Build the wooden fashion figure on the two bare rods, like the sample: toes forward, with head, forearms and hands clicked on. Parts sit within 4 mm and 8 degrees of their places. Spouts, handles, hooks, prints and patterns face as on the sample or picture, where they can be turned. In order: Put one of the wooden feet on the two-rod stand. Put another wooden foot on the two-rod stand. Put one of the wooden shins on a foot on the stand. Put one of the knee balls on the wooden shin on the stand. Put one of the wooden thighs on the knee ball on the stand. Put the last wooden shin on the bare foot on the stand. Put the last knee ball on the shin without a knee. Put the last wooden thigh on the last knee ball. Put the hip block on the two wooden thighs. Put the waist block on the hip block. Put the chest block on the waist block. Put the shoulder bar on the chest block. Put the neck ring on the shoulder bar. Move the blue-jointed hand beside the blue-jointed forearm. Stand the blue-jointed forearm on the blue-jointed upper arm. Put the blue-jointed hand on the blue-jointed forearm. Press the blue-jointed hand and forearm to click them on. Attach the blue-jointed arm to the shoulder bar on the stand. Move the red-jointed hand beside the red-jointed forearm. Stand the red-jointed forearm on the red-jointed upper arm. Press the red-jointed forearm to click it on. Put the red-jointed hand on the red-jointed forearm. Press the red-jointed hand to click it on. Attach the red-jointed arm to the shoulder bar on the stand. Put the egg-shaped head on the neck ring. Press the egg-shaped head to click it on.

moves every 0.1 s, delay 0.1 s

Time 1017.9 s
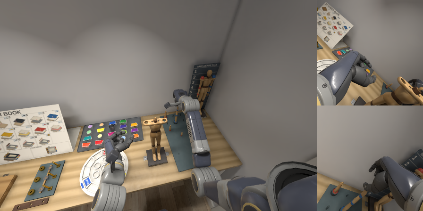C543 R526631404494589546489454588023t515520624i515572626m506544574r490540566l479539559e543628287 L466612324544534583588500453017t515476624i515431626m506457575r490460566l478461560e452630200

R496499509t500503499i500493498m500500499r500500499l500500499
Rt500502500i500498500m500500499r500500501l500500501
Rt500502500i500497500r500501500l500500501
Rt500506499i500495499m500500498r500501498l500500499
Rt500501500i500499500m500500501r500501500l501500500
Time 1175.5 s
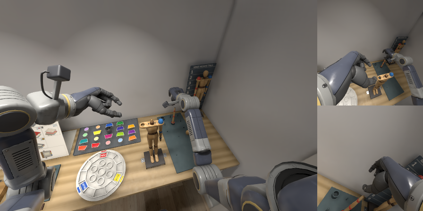C543 R519626400488588546479453586028t515514625i515571626m507544574r490540566l479539559e546628287 L466571323569571515522500402024t515480624i515426626m506457574r490460566l478461559e407606276

R499503507t500510500
R499504506t500502499i500494498m500500499
R498504505t500502500i500499500m499500500
R498504505t500502500
R499504506
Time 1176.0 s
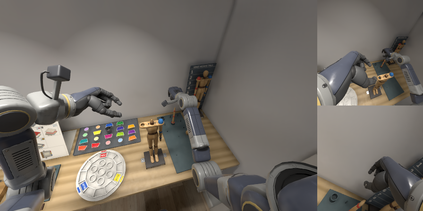C543 R518628404488588546479453586016t515523624i515565625m506544574r490540566l479539559e545627289 L466571323569571515522500402024t515480624i515426626m506457574r490460566l478461559e407606276

R499503505
R499502503
R500501501
hold
hold
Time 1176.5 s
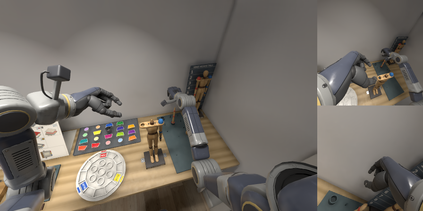C543 R518630407488588546479453586014t515526625i515567626m506544574r490540566l479539559e545626291 L466571323569571515522500402024t515480624i515426626m506457574r490460566l478461559e407606276

hold
R500500499
hold
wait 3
R501506499
R501514499
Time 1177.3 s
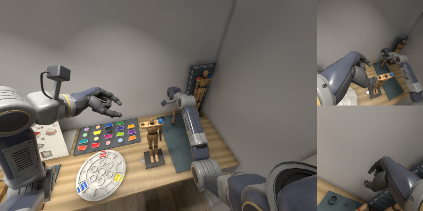C543 R518630407488588546479453586014t515526625i515567626m506544574r490540566l479539559e545626291 L466571323569571515522500402024t515480624i515426626m506457574r490460566l478461559e407606276

R500525499
R500532499
R500537499
R501537499
R501531499
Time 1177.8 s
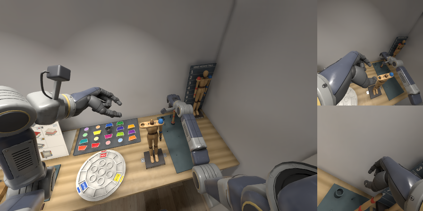C543 R518647407488588545479453586014t515526625i515567626m506544574r490540566l479539559e545628287 L466571323569571515522500402024t515480624i515426626m506457574r490460566l478461559e407606276

R500524498
R500517498
R500512498
R501510499
R501510498
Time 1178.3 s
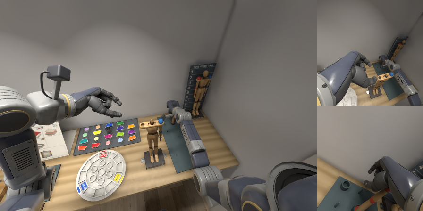C543 R518658407489588546479453586014t515526625i515567626m506544574r490540566l479539559e546629285 L466571323569571515522500402024t515480624i515426626m506457574r490460566l478461559e407606276

R500512498
R500513498499500500500
R500514498
hold
hold
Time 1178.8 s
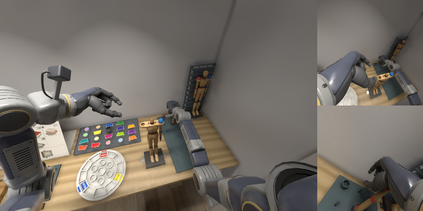C543 R518659408490589545478454586014t515526625i515567626m506544574r490540566l479539559e546628287 L466571324569571515522500402024t515480624i515426626m506457574r490460566l478461559e407606277

hold
R499505498
R499496498
R499481499
R500465499
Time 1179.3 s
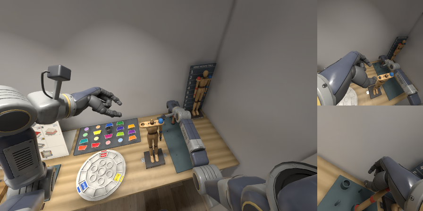C543 R518657407490589544478455587014t515526625i515567626m506544574r490540566l479539559e546628286 L466571323569571515522500402024t515480624i515426626m506457574r490460566l478461559e407606276

R500454498
R501452498
R505457497497499502500
R510465495492499504500
R515481493488498506500
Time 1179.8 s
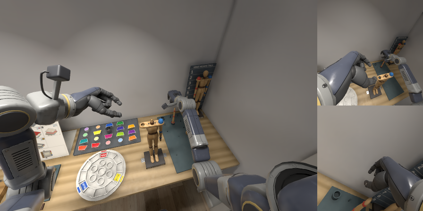C543 R519635406487590542479456587014t515526625i515567626m506544574r490540566l479539559e546627289 L466571323569571515522500402024t515480624i515426626m506457574r490460566l478461559e407606276

R517495491485497508500
R519501490484497509500
R519500490485497508500
R518501490485497508500
R518502490484497508500
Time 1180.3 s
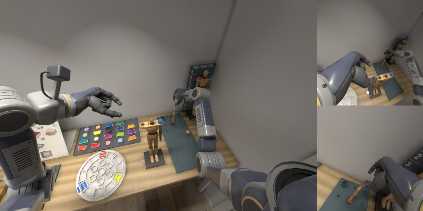C543 R528632401472595515479478595014t515526625i515567626m506544574r490540566l479539559e549622297 L466571323569571515522500402024t515480624i515426626m506457574r490460566l478461559e407606276

R518502491485497508500
R516501491487497507500
R511500493490498505500
R507500495493499503500
R503500497
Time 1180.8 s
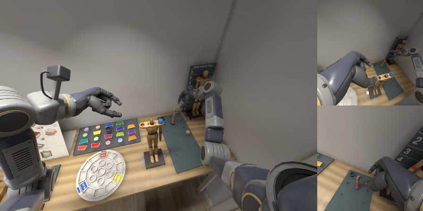C543 R535633396460591491476499597014t515526625i515567626m506544574r490540566l479539559e554616303 L466571323569571515522500402024t515480624i515426626m506457574r490460566l478461559e407606275

hold
R500499499500500500500
hold
hold
hold
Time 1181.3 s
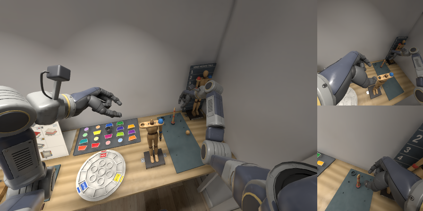C543 R536633395459591489476500597014t515526625i515567626m506544574r490540566l479539559e555615304 L466571323569571515522500402024t515480624i515426626m506457574r490460566l478461559e407606276

hold
hold
hold
hold
hold
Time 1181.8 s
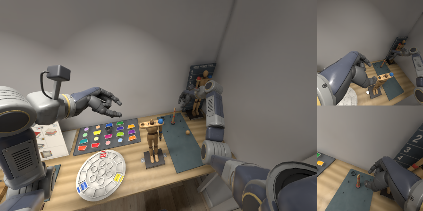C543 R536633395459591489476500597014t515526625i515567626m506544574r490540566l479539559e555615304 L466571323569571515522500402024t515480624i515426626m506457574r490460566l478461559e407606276

hold
hold
R495502498
R490506497
R486511496
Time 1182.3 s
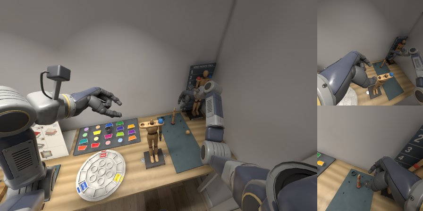C543 R534634395459591489476500597014t515526625i515567626m506544574r490540566l479539559e554615304 L466571323569571515522500402024t515480624i515426626m506457574r490460566l478461559e407606276

R484515495
R486518495
R490517497
R494514497
R496508498
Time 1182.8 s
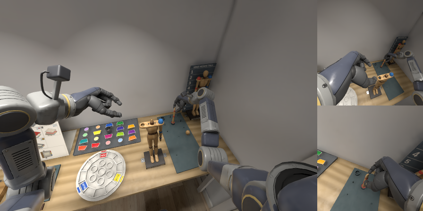C543 R528643394459591489476501597014t515526625i515567626m506544574r490540566l479539559e551619300 L466571323569571515522500402024t515480624i515426626m506457574r490460566l478461559e407606276

R498503498
hold
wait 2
Rt500505500i500493500
hold
Rt500505500i500493500
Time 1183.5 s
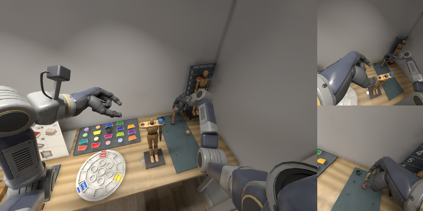C543 R527645393459591489476500597013t515527625i515566626m506544574r490540566l479539559e551620299 L466571323569571515522500402024t515480624i515426626m506457574r490460566l478461559e407606276

Rt500505500i501493500
Rt500505500i501493500
Rt500505500i501493500
Rt500502499i501495498
R500500499t500507498i501491497m501500499r500500499l500500499
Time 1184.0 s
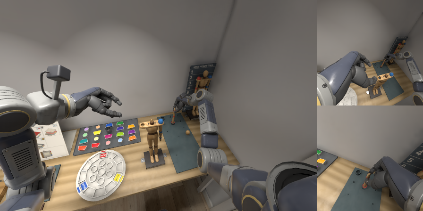C543 R527645393459591489476500597002t515533625i516557627m506544574r490540566l479539559e551620299 L466571323569571515522500402024t515480624i515426626m506457574r490460566l478461559e407606276

Rt501512496i502489495m501500497r500500497l500500497
Rt501516495l501500497
R500499499t502516495m500500497r500500497
R500498499m500500497r500500497l501501498
R500496499t502512497i501488496m500500497l500500498
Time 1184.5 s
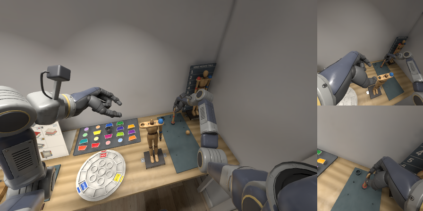C543 R527645393459591489476500597000t515534624i517555626m507544571r490540563l479539557e551620299 L466571323569571515522500402024t515480624i515426626m506457574r490460566l478461559e407606276

R500494499
R500495499t502511497m500500497r500500497l500500498
hold
hold
Rm500500497r500501498l500501498
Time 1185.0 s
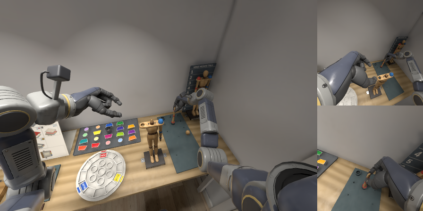C543 R527643393459591489476500597000t515534625i516555626m507544567r490540559l479540554e551619300 L466571323569571515522500402024t515480624i515426626m506457574r490460566l478461559e407606276

hold
hold
R500501498m500501498r500501499l500501499
R500502498
R500503499
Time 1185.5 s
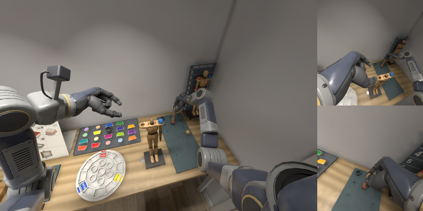C543 R527644393459591489476500597001t516534625i516555626m507545563r490541557l478541551e551619300 L466571323569571515522500402024t515480624i515426626m506457574r490460566l478461559e407606276

R500503499r499501499
hold
hold
Rt501509497i502491497r500501500
Rt500503499i500497499r501500500
Rt500499500i500501500
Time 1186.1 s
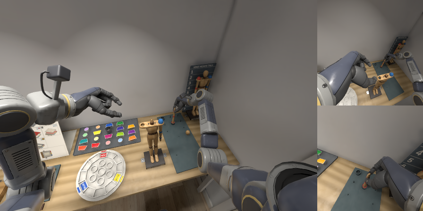C543 R527645393459591489476500597001t516534625i516555626m507545563r490542556l478542551e551620299 L466571323569571515522500402024t515480624i515426626m506457574r490460566l478461559e407606276

Rt500498500i499502500r500499500
Rt500497500i499503500
Rt500496500i499504500
Rt500492500i499510499m500499505r500499504l500498504
Rt500496500m500499504r500499503l500499503
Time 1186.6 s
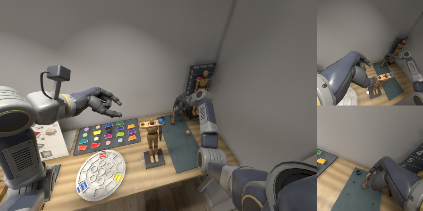C543 R527645393459591489476500597008t515530625i515560626m507545563r490542556l478542551e551620299 L466571323569571515522500402024t515480624i515426626m506457574r490460566l478461559e407606276

Rm500499508r500499507l501498506
Ri500502500m500500504
R501500499m499501504l500500503
R501504499m499500502r500500502l500500502
R500509499m500500502r500500502l500500502
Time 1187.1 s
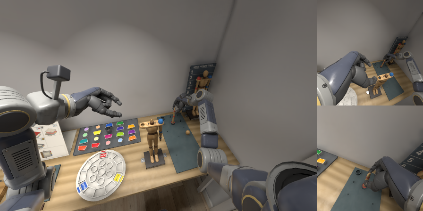C543 R527645393459591489476500597015t515526625i515568625m506544571r490540564l478539558e551620299 L466571323569571515522500402024t515480624i515426626m506457574r490460566l478461559e407606276

R500513499m500500502r500500502
R500514499m500500502
R500513499m500500502
R500511499
R500506498
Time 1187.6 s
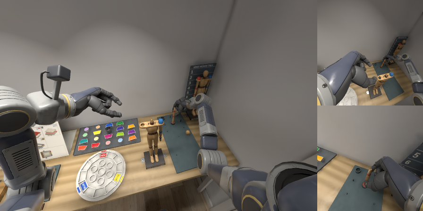C543 R527652393459591489476500597014t515526625i515567625m506544573r490540566l478539559e551621298 L466571323569571515522500402024t515480624i515426626m506457574r490460566l478461559e407606276

R500501498501501500500
R500499499
R500499499500500500500
hold
Rt500505500i500496500
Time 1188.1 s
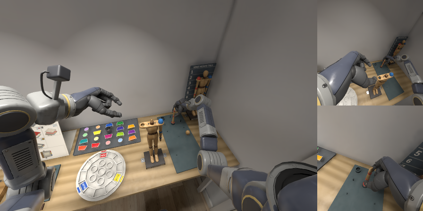C543 R527653393459591490476500597014t515526625i515567625m506544574r490540566l478539559e551621297 L466571323569571515522500402024t515480624i515426626m506457574r490460566l478461559e407606276

Rt500506500i500495500
Ri500495500
Rt499505500i500495500
Rt500505500i501495500
Rt500505500i501495500
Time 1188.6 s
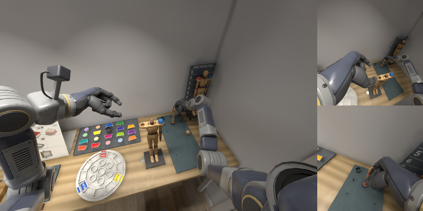C543 R527653393459591490476500597004t515533625i515561626m506544574r490540566l478539559e551621297 L466571323569571515522500402024t515480624i515426626m506457574r490460566l478461559e407606276

Rt500502499i500498499
Rt500506498i500494498m500500499
Rt501511496i502489496m500500497r500500497l501500497
Rt501514496i502487496
Rm500500497r500500497
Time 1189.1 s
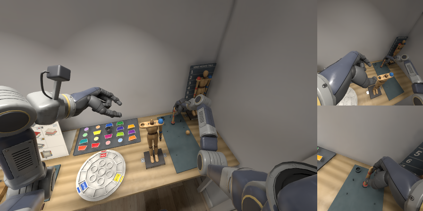C543 R527653393459591490476500597001t515535624i516559625m506544572r490540564l479539558e551621297 L466571323569571515522500402024t515480624i515426626m506457574r490460566l478461559e407606276

Rm500500497r500500497l501500498
Rm500500497l501501498
Rt502512496m500500497r500500497l500500498
Rm500500497r500500497l500500498
L500499499
R500495499m500500497r500501497l500501498e503495501 L500495499e500496500
R500488499e503488501 L500488499e500489500
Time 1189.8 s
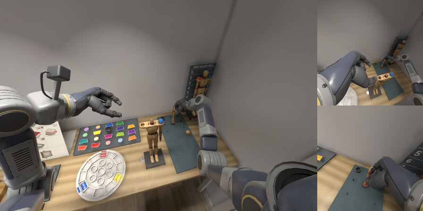C543 R527653393459591490476500597001t515536624i516559626m507544567r490540559l479539554e551621297 L466571323569571515522500402024t515480624i515426626m506457574r490460566l478461559e407606276

R500480499e501481501 L500481498e500482500
R500474499m500501498r499501499l500501499e500478502 L500476498e500477502
R500473499e500478502 L500474498e500476503
R500477499e500479502 L500477499e500478501
R500481499m500500499r500501499l500501499e500479501 L501481499e500481499
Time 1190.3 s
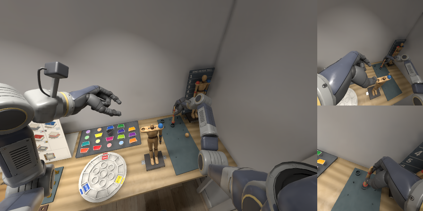C543 R527651393459591490476500597001t515536624i516559626m507545564r490542557l478541552e551621298 L466569323569571515522500402024t515480624i515426626m506457574r490460566l478461559e407604277

R500480498e500479501 L501480499e500481499
R500479498e500479501 L500479499e501481499
R500479499e500478501 L500478498e501480500
R500479499e500478501 L500480498e500481499
R500483499e499479501 L500484498e501484496
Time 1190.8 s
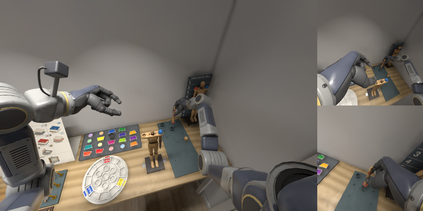C543 R527652393459591490476500597001t515536624i516559626m507545563r490542556l478542551e552621298 L466569323569571515522500402024t515480624i515426626m506457574r490460566l478461559e407604277

R500491499e499485500 L500491499e501492495
hold
hold
hold
hold
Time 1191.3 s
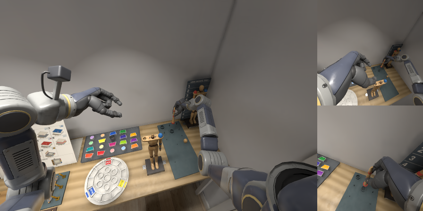C543 R527653393459591490476500597001t515536624i516559626m507545563r490542556l478542551e551621297 L466571323569571515521500402024t515480624i515426626m506457574r490460566l478461559e407606275

hold
R500498498500500501500
R500495496499500503500 L500499498
R500492494499500506500
R500489492498500510500
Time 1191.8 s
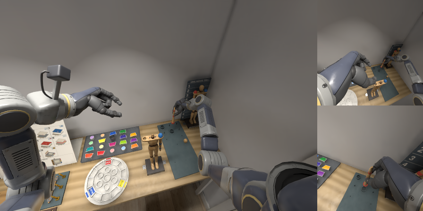C543 R527653393457590489476500597001t515536624i516559626m507545563r490542556l478542551e551621297 L466571323569571515522500402024t515480624i515426626m506457574r490460566l478461559e407606276

R499486489496500514500
R499483487495499517500
R499482486495499518500
R499482486495500518500
R498482486495500518500
